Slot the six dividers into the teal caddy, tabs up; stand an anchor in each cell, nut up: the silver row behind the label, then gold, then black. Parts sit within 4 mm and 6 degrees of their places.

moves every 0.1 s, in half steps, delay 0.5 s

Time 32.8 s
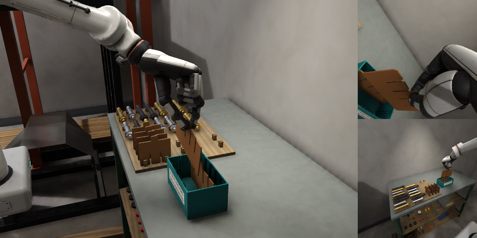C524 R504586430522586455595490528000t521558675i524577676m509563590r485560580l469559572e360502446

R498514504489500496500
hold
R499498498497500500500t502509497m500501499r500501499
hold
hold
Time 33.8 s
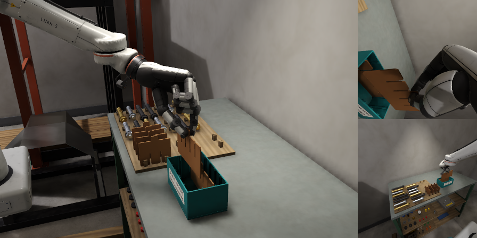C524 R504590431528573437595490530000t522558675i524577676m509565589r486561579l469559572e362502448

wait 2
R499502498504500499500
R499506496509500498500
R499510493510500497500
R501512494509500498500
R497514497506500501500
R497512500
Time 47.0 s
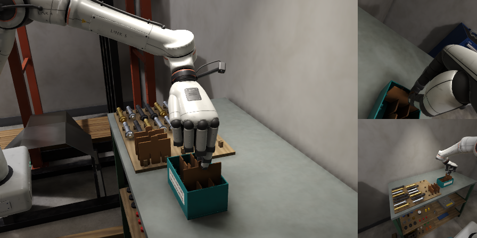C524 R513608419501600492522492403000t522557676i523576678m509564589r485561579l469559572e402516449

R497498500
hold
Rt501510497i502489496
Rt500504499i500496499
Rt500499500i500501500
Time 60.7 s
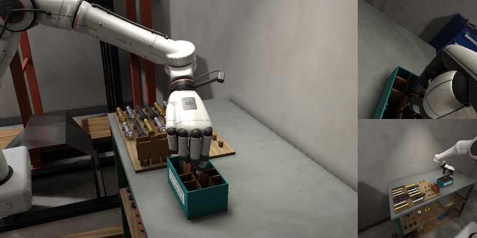C524 R510614426501600493515493401001t521550676i522583678m509562599r486559590l469557581e403518452

R483454524t501488500i499512500
R473472540500498500500l501500500
R461488560500496500500
R449494577500496500500
R439496590501496502500
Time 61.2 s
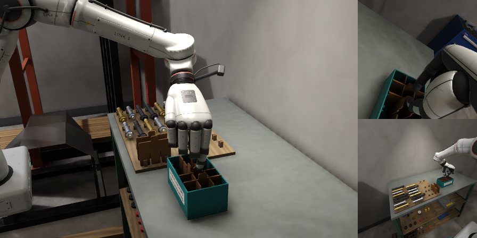C524 R510606427501600493515493401011t521544676i522589678m509562605r486557593l469555585e401516452

R438498592501496502500
R436498593501494502500
R436496596501494502500
R438492592501496502500
R441492589503496503500
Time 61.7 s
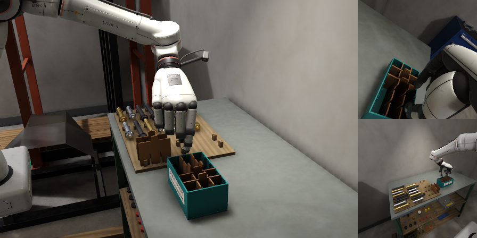C524 R499602444502600493518493402022t522536676i522596678m509562605r486557594l470556585e391511456

R450498574503496503500
R460508558
R475516536503498500500
R489520514
R497518503
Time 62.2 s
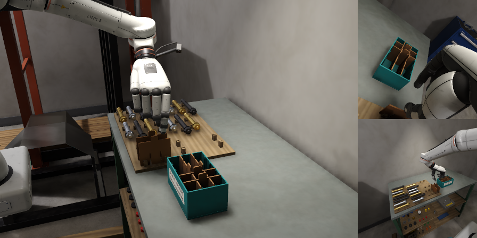C524 R482601470503600493522492403022t522536676i522596678m509562605r486557594l470555585e381508461

hold
R499500498501500502500
hold
hold
hold
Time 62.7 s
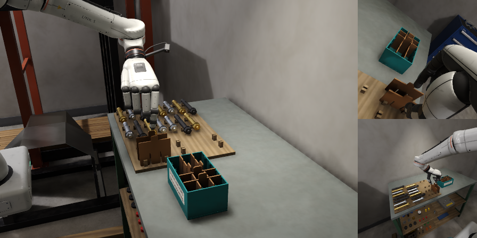C524 R476605479503600493524493403022t522536676i522596678m509562605r486557594l470555585e380508464

hold
R499500496
hold
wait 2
R499506498t500505500i500495500
R499516496t500511500i501489500
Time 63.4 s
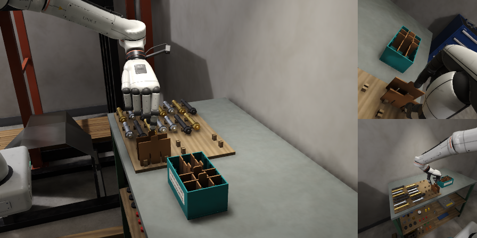C524 R476605479502600494524493403022t522536676i522596678m509562605r486557594l470555585e380508464

R499522493t500511500i501488500
R499520493t500510500i501489500
R499518496t500507500i500495500
R499516496t500502500i500497500
R499510496t500502500
Rt500502499i501495499
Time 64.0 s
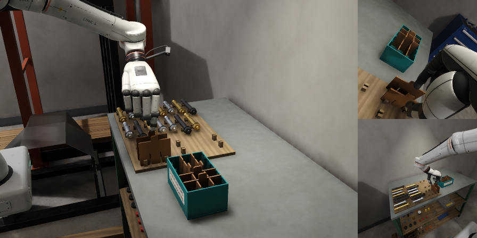C524 R476608479502600494524493403011t522544676i522589678m509562605r486557594l470555585e381508464

Rt499500500i500499500
Rt500501500i500497499
Rt500505499i500494498m500500497r500501497l500500498
Rt500503500i500496500m500499500r500501500l501500500
Rt500503501i500499501m500500501r500500501l500500501
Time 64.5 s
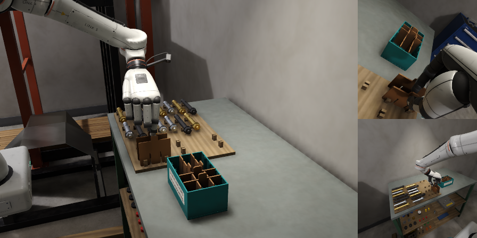C524 R476613478502600494524493403000t522551676i523581678m509562605r486557594l470555585e382508464

Rt500502499i500499499m500500501r500500501l500500501
Rt501508497i502493496m500500496r500500496l500500497
Rt501512495i502488495
Rt501511496i502489496m500500495r500500496l501501496
Rm500500495r500500496l501501496
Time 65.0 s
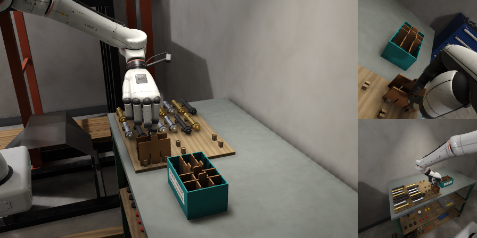C524 R476612478502600494524493403000t522554676i523576678m509562604r486558593l470556584e382508464

Ri502489496r500500496
Rm500500496r500501496l501501497
R499496498m500500496r500501496l500501497
R499482498
R499466498m500500496r499501496l500501497
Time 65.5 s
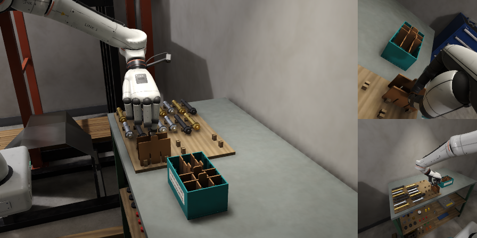C524 R476612478502600494524493403000t522556675i524575677m509562600r486557589l470556580e382508464

R499450498
R499438498m500501497r499501497l500501498
R500422497m500502498r500502498l500501498
R504412492
R515418475498500501500
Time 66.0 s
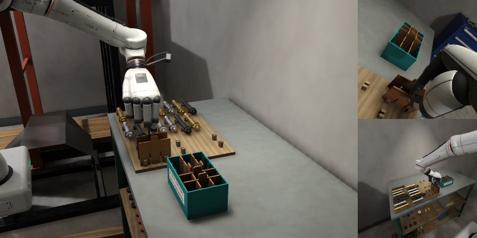C524 R477610478502600494524493403000t522556675i524575677m509562594r486558583l470558575e381508464

R530440455
R548468433
R562490414
R567500405
R570500402
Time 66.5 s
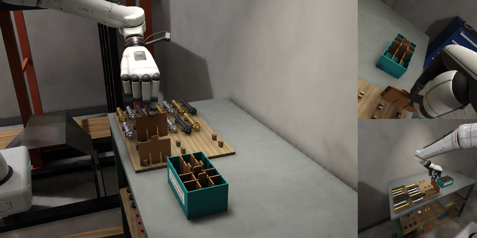C524 R477590477502600494524494403000t522556675i524575677m509564590r486560579l469559572e376506460

R568502403
R564502407
R553506423
R540510442
R522516467
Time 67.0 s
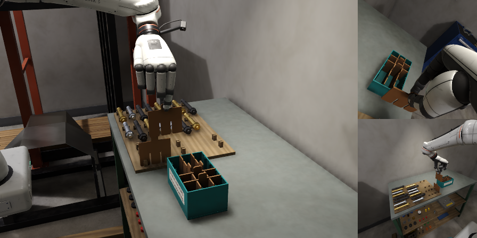C524 R492584456501600494524494403000t522556675i524575677m509564590r486560579l469559572e384508457

R509518485
R500512497
R497504500
hold
hold
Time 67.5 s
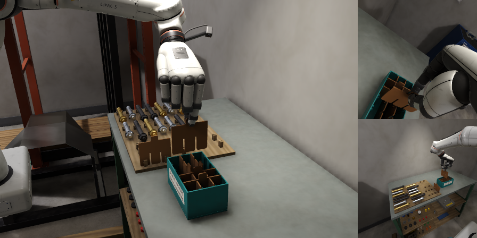C524 R507586435500600494524494403000t522556675i524575677m509564590r486560579l469559572e393512453

R497510500499504498500
R496522501497506497500
R496526501
R497520500500502500500
R496520498
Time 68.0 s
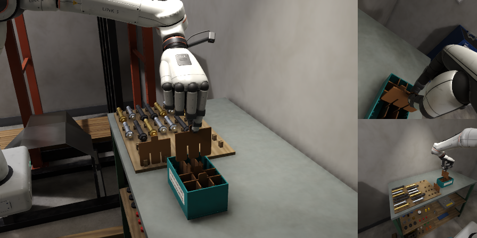C524 R508589434502600493524493403000t522556675i524575677m509564590r486560579l469559572e393512453

R496522498
R497526500
R499530498
R497540500
R497548500
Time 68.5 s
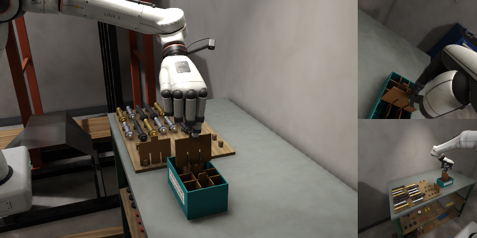C524 R508594435502600492521492403000t522556675i524575677m509564590r486560579l469559572e395513454

R497550500
R497548500
R499538498
R497522500
R497510500
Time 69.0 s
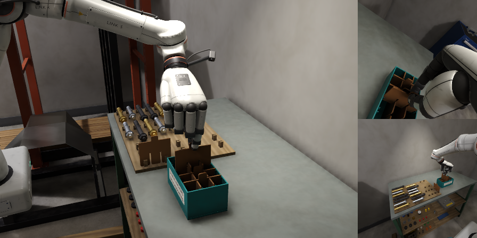C524 R507604434502600492521492402000t522556675i524575677m509564590r486560579l469559572e397514454

hold
hold
hold
Rt501507498i501492497
Rt500502499i500498499
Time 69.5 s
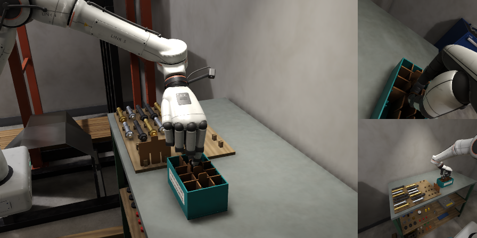C524 R507614434502600492521492403000t522556675i524575677m509564590r486560579l469559572e400516455

Rt500499500i500501500
Rt500499500i500501500
Rt500498500i500502500
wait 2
Ri500501500
hold
Ri499503500m500500503r500499502l500499502
Rt500498501i499504501m500498509r500496505l501496504
Rt500497501i499504501m500499506r500498509l500499506
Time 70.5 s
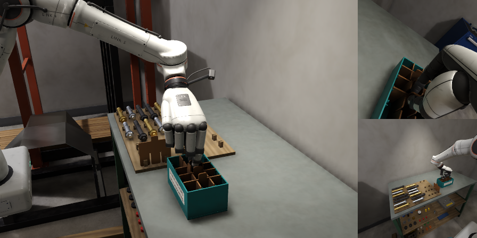C524 R508614434502600492521492403000t521553675i524577677m509564590r486560579l469559572e400516455

Ri499503501m500497507r500499506l501499504
R499494498m500498506r500500503l500501505
R497480500t500499500r500500503
R496462501t500496500i500504500m499500503l500500504
R492450509t500491500i499509500m499501503r500500503
R482448519t500487500i499513500r500500503
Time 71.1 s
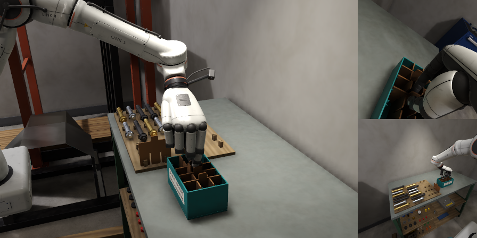C524 R508614434502600492521492403000t521551676i523582678m509563597r486557586l469557577e400516455

R467466539r500500503l501499501
R450486559l501499501
R435496579498498501500l501499501
R427494590501496502500
R424492593
